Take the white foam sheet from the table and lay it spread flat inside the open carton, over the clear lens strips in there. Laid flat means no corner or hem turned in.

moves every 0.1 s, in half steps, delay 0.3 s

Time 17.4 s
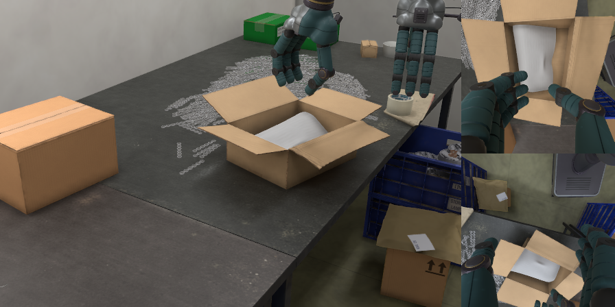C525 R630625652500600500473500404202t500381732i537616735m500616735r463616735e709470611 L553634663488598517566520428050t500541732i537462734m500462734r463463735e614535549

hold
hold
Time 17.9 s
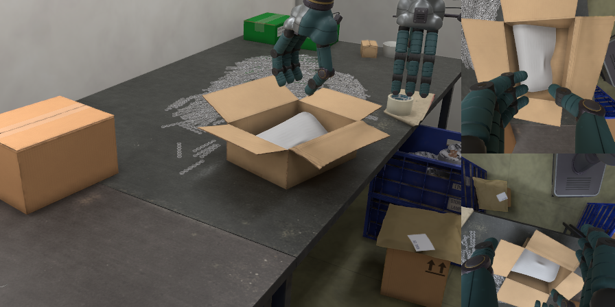C525 R630625652500600500473500404202t500381732i537616735m500616735r463616735e709470611 L553635663488598517566520428050t500541732i537462734m500462734r463463735e614536549

L501528530511500504500t500510500i500490500m500490500r500489500
L502548546515500505500t500515500i500485500m500485500r500485500
L503556560519502507500t500517500i500483500m500483500r500483500
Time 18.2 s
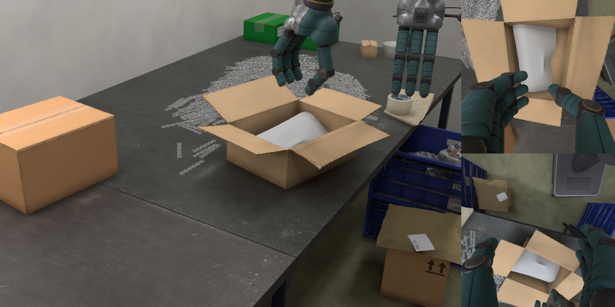C525 R630625652500600500473500404202t500381732i537616735m500616735r463616735e709470611 L553635663488598517566521428050t500541732i537462734m500462734r463463735e614536549

L501562565524502508500t500516500i500484500m500484500r500484500
L500560565526500508500
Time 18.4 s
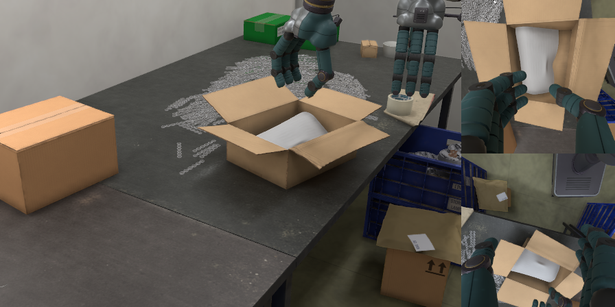C525 R630625652500600500473500404202t500381732i537616735m500616735r463616735e709470611 L553638666488597520566523429058t500544732i537458734m500458734r463458735e614537549

L501562563526500508500
L502564557526502508500t500503500
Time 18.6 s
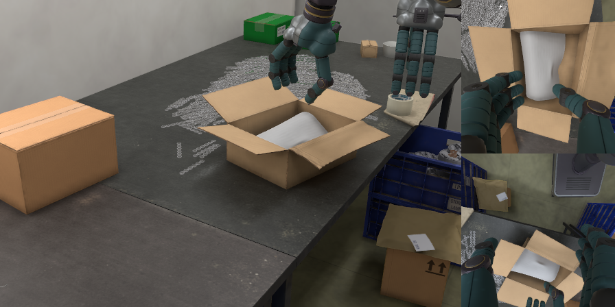C525 R630625652500600500473500404202t500381732i537616735m500616735r463616735e709470611 L553644673486595526565529430078t500554732i537448734m500448735r463448735e614541551

L505566540524502508500
L508568521522500508500
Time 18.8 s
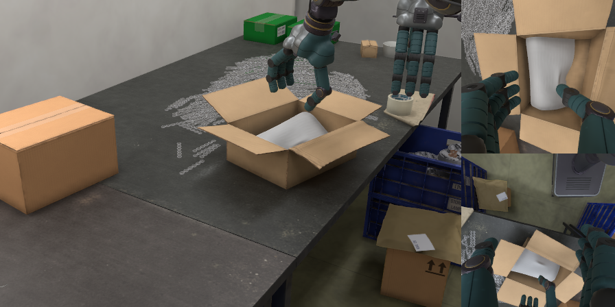C525 R630625652500600500473500404202t500381732i537616735m500616735r463616735e709470611 L552653683483592536564538433097t500563732i537438734m500438735r463438735e614547553

L509564506519500507500
L512558498515500505500
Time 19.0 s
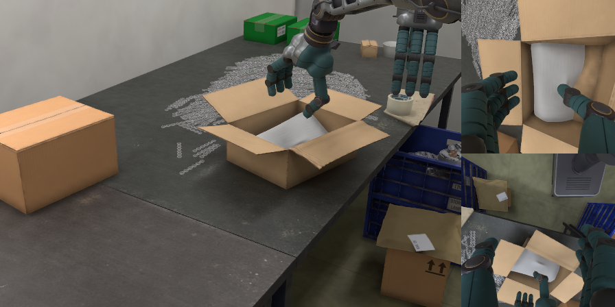C525 R630625652500600500473500404202t500381732i537616735m500616735r463616735e709470611 L553658688482589541563543435099t500564732i537437734m500437734r463437735e613549554

L511550492511500504500
L512544490507500503500
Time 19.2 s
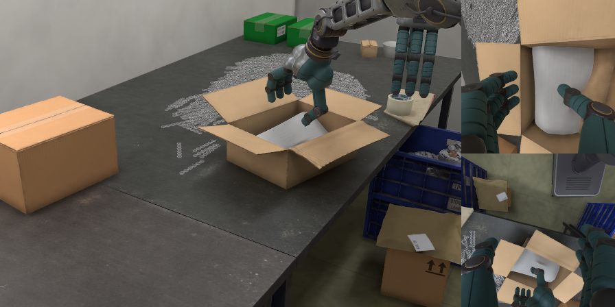C525 R630625652500600500473500404202t500381732i537616735m500616735r463616735e709470611 L553666691479586547562549438099t500565732i537437734m500437734r463437735e613551554

L510536488
L510528488502500502500
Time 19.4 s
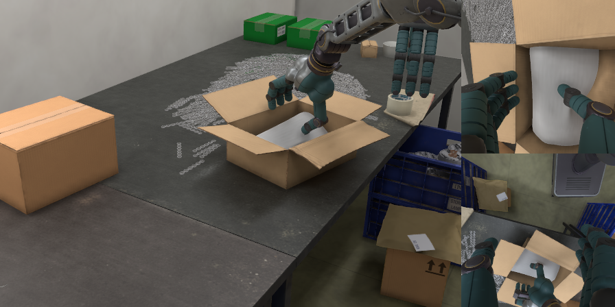C525 R630625652500600500473500404202t500381732i537616735m500616735r463616735e709470611 L554673692478583552561553441099t500565732i537437734m500437734r463437735e612551553

L510524490
L508524490
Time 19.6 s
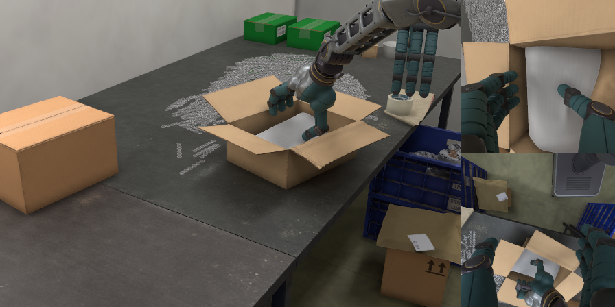C525 R630625652500600500473500404202t500381732i537616735m500616735r463616735e709470611 L555678691477581554561556443099t500565732i537437734m500437734r463437735e612552554

L508526490
L506522491
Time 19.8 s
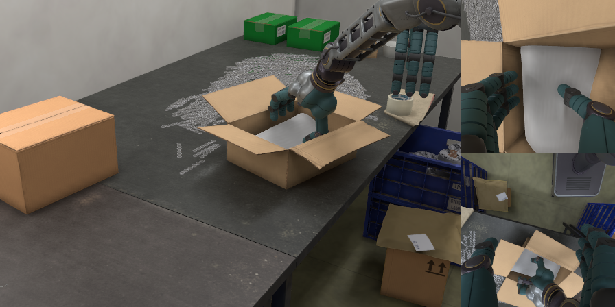C525 R630625652500600500473500404202t500381732i537616735m500616735r463616735e709470611 L556682690476580555560556444099t500565732i537437734m500437734r463437735e613552554

L505510493500500502500
hold
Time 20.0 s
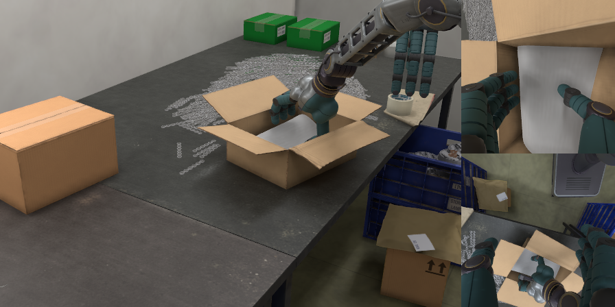C525 R630625652500600500473500404202t500381732i537616735m500616735r463616735e709470611 L557685689476580555560557444099t500565732i537437734m500437734r463437735e613553555

Lt500504500
L501502496t500505500
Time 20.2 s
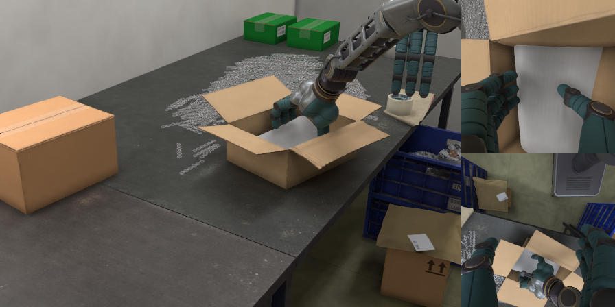C525 R630625652500600500473500404202t500381732i537616735m500616735r463616735e709470611 L557688689476580555560557444098t500563732i537437734m500437734r463437735e613554555

hold
L503502495498500498500t500506500
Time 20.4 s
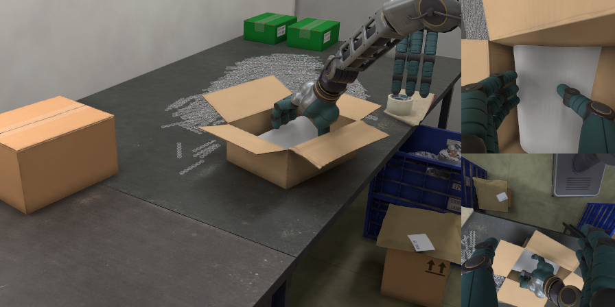C525 R630625652500600500473500404202t500381732i537616735m500616735r463616735e709470611 L557688689476580555560557444097t500562732i537437734m500437734r463437735e614554555

L505504493495500497500t500507501
L507504493493502497500
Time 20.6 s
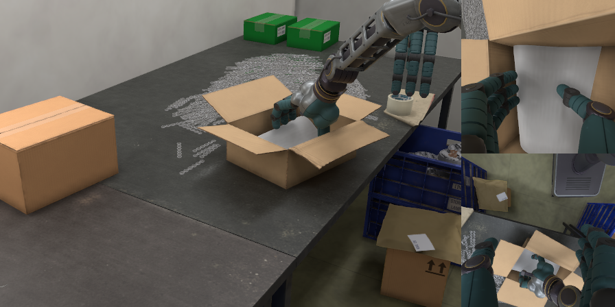C525 R630625652500600500473500404202t500381732i537616735m500616735r463616735e709470611 L557688689476580555560557444097t500562731i537437734m500437734r463437735e614554555

L508504490491502496500t500508501e490530500
L508506490491500496500e491530497
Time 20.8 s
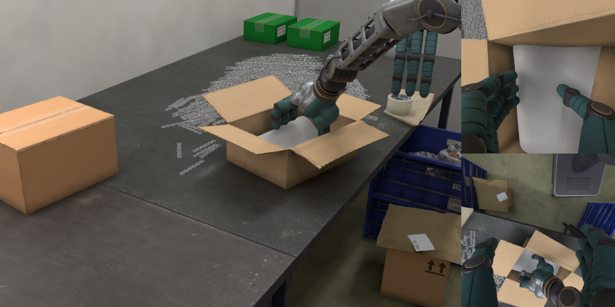C525 R630625652500600500473500404202t500381732i537616735m500616735r463616735e709470611 L558688688477581553561555443097t500563731i537437734m500437734r463437735e613555555

L509506492491500496500
L509506492491500496500t500508500
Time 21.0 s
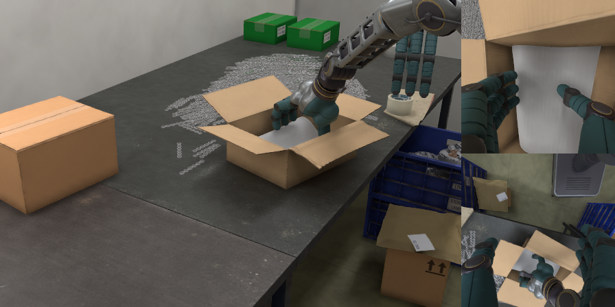C525 R630625652500600500473500404202t500381732i537616735m500616735r463616735e709470611 L558688688478583552561553441098t500563732i537437734m500437734r463437735e613556555

L508506490493500495500
L508506490493502497500
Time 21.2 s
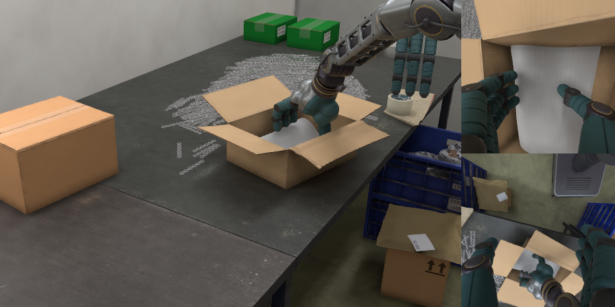C525 R630625652500600500473500404202t500381732i537616735m500616735r463616735e709470611 L559688687480585548562549439098t500564732i537437734m500437734r463437735e612558554

L508508490493502497500
L509508492491500496500
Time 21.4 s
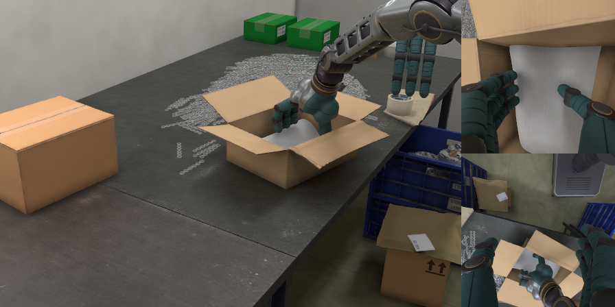C525 R630625652500600500473500404202t500381732i537616735m500616735r463616735e709470611 L560689687482588545564545437100t500566732i537437734m500437734r463437735e611560555

L509508492491500496500
L509508492493500497500t500505501
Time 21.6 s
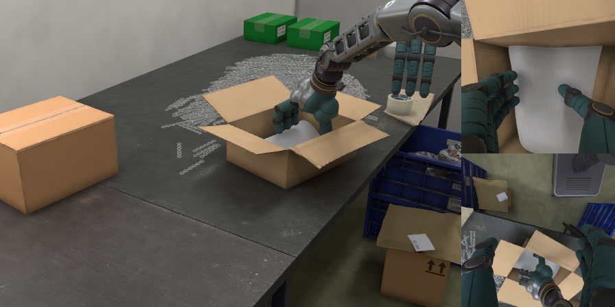C525 R630625652500600500473500404202t500381732i537616735m500616735r463616735e709470611 L560689686484589542564542435100t500566732i537437734m500437734r463437735e612562555

L509508492493500497500
L509508492493500495500
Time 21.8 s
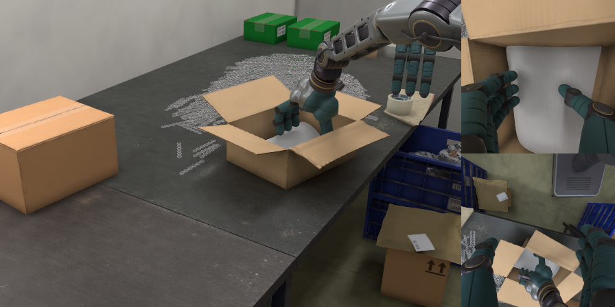C525 R630625652500600500473500404202t500381732i537616735m500616735r463616735e709470611 L561690686486591539565539434101t500567732i537437734m500437734r463437735e612564556

L509508492493500495500
L507506493496500499500t500503501
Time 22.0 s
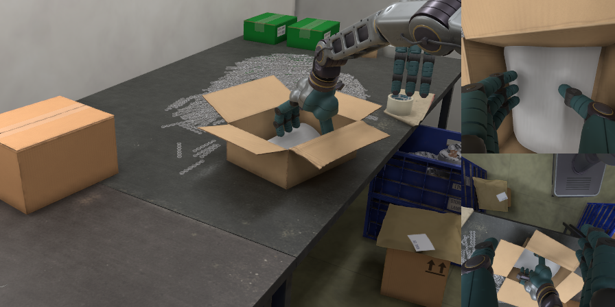C525 R630625652500600500473500404202t500381732i537616735m500616735r463616735e709470611 L561690685487592537565536433101t500567732i537437734m500437734r463437735e613566557

hold
Lt500503500
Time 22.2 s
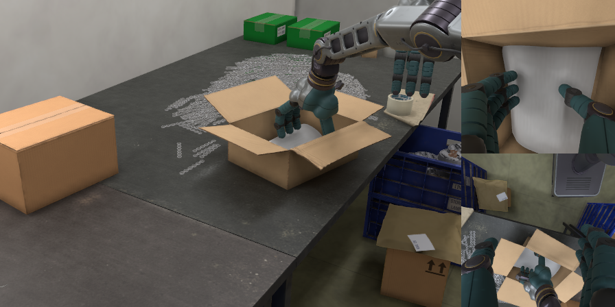C525 R630625652500600500473500404202t500381732i537616735m500616735r463616735e709470611 L562691684490594533566531432102t500568732i537437734m500437734r463437735e615572559

Lt500503500
Lt500503500
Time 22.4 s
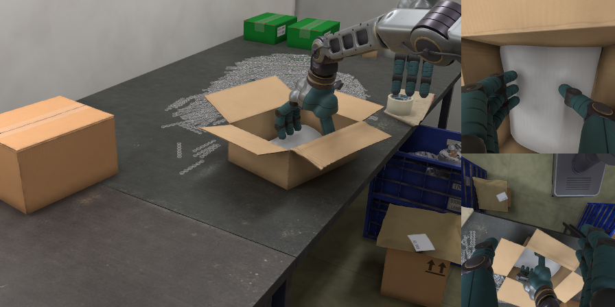C525 R630625652500600500473500404202t500381732i537616735m500616735r463616735e709470611 L562691684491594532566530431101t500567732i537437734m500437734r463437735e615573560

L502488498t500503500
L500466498
L493434497501502504500t500501500
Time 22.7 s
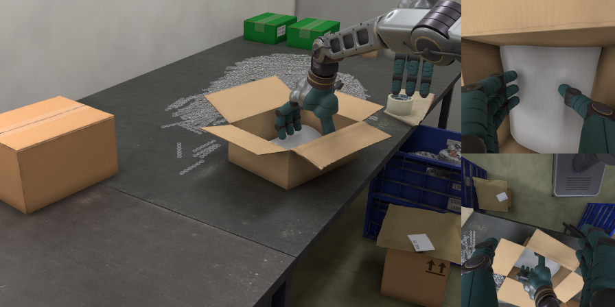C525 R630625652500600500473500404202t500381732i537616735m500616735r463616735e709470611 L563691684491594532566530431101t500566732i537437734m500437734r463437735e616573560

L486410490499500504500t500498500
L479398487496500503500t500497500
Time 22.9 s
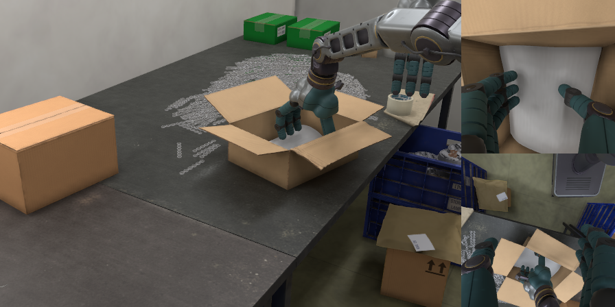C525 R630625652500600500473500404202t500381732i537616735m500616735r463616735e709470611 L563690684490594532566530431103t500568732i537437734m500437734r463437735e615570559

L477396486494500503500
L478396482492498503500
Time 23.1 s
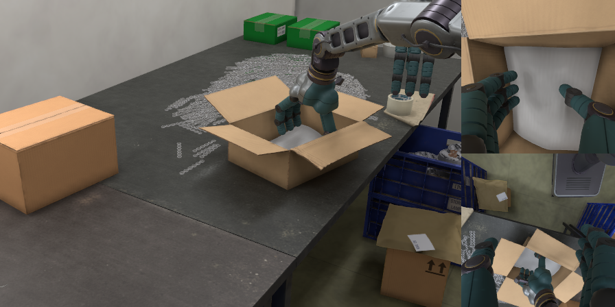C525 R630625652500600500473500404202t500381732i537616735m500616735r463616735e709470611 L562685684489594532566531431103t500569732i537437734m500437734r463437735e615567559

L481398475492498503500
L485400464492500501500
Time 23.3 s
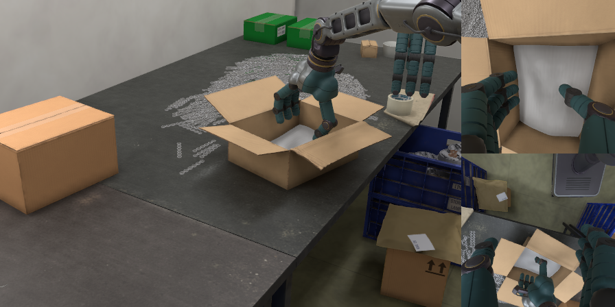C525 R630625652500600500473500404202t500381732i537616735m500616735r463616735e709470611 L559672683488594531565532431101t500567732i537437734m500437734r463437735e615558557

L489404451489500498500
L493412440487498496500
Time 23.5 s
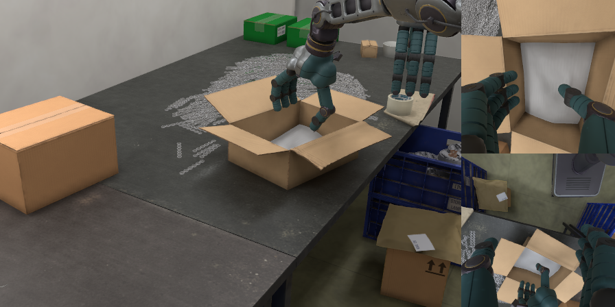C525 R630625652500600500473500404202t500381732i537616735m500616735r463616735e709470611 L556661681486595529565531431101t500566732i537437734m500437734r463437735e615552556

L499422435487498494500
L502440441487500494500
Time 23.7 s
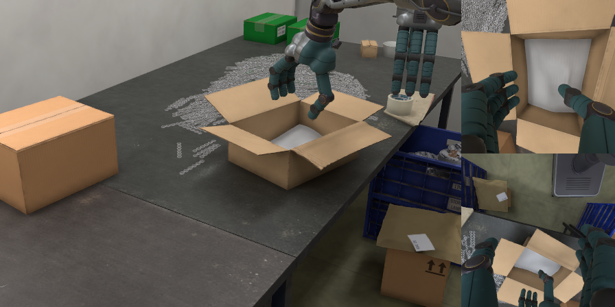C525 R630625652500600500473500404202t500381732i537616735m500616735r463616735e709470611 L554653678485595527565530430101t500566732i537437734m500437734r463437735e615548555

L502456453489500496500
L503476471
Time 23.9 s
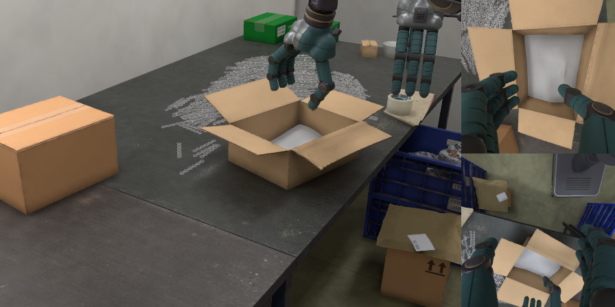C525 R630625652500600500473500404202t500381732i537616735m500616735r463616735e709470611 L553644672486596524565527429101t500566732i537437734m500437734r463437735e615542552

L502488487
hold
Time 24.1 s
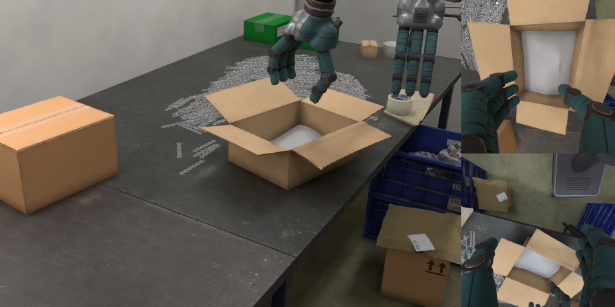C525 R630625652500600500473500404202t500381732i537616735m500616735r463616735e709470611 L553636665488597519566523428101t500566732i537437734m500437734r463437735e614535548

hold
hold
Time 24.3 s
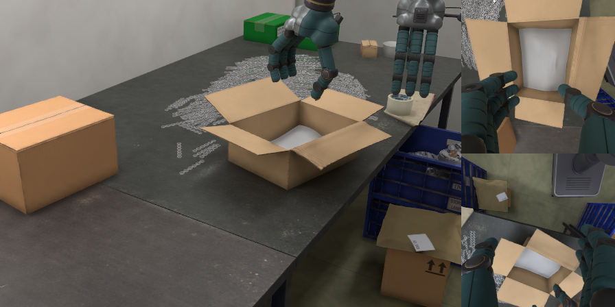C525 R630625652500600500473500404202t500381732i537616735m500616735r463616735e709470611 L553634663488597519566522428101t500566732i537437734m500437734r463437735e614533547

hold
hold
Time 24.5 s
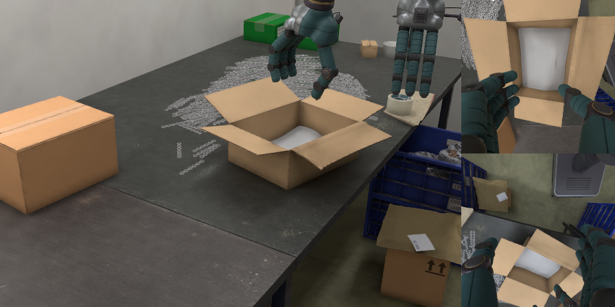C525 R630625652500600500473500404202t500381732i537616735m500616735r463616735e709470611 L553634663488598518566521428101t500566732i537437734m500437734r463437735e614534548

L503496495
hold
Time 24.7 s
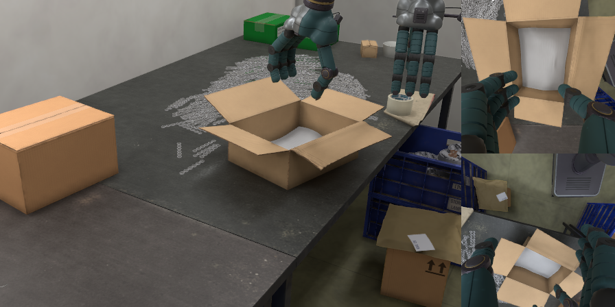C525 R630625652500600500473500404202t500381732i537616735m500616735r463616735e709470611 L553635663488598517566521428101t500566732i537437734m500437734r463437735e614535548

hold
hold
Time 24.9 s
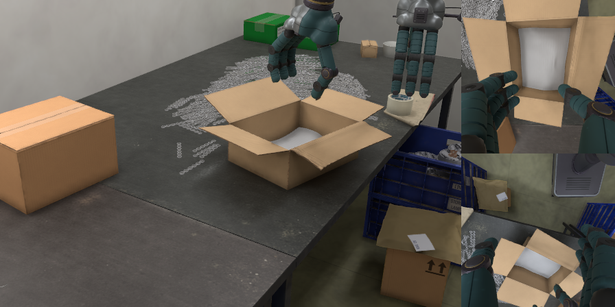C525 R630625652500600500473500404202t500381732i537616735m500616735r463616735e709470611 L553635663488598517566521428101t500566732i537437734m500437734r463437735e614535548

hold
hold
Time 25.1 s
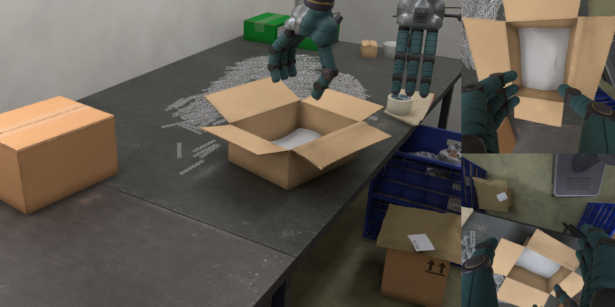C525 R630625652500600500473500404202t500381732i537616735m500616735r463616735e709470611 L553635663488598517566521428101t500566732i537437734m500437734r463437735e614535548

hold
hold
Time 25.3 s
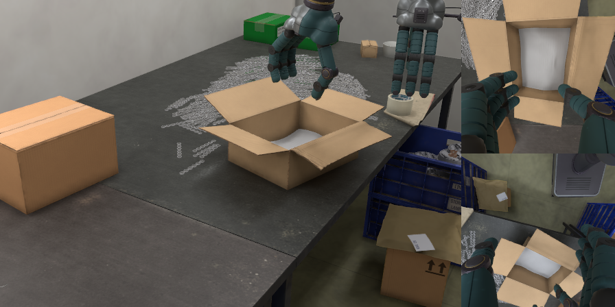C525 R630625652500600500473500404202t500381732i537616735m500616735r463616735e709470611 L553635663488598517566521428101t500566732i537437734m500437734r463437735e614535548

hold
hold
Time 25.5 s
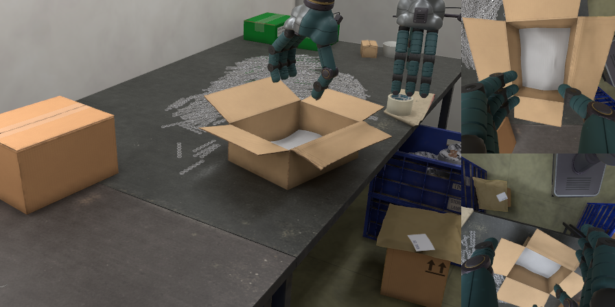C525 R630625652500600500473500404202t500381732i537616735m500616735r463616735e709470611 L553635663488598517566521428101t500566732i537437734m500437734r463437735e614535548

hold
hold
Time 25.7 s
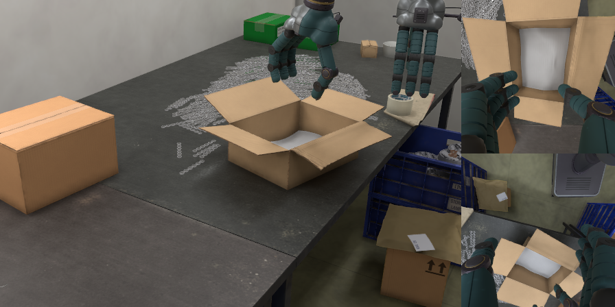C525 R630625652500600500473500404202t500381732i537616735m500616735r463616735e709470611 L553635663488598517566521428101t500566732i537437734m500437734r463437735e614535548

hold
hold
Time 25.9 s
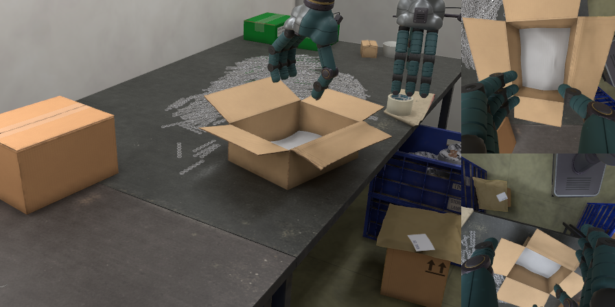C525 R630625652500600500473500404202t500381732i537616735m500616735r463616735e709470611 L553635663488598517566521428101t500566732i537437734m500437734r463437735e614535548

done
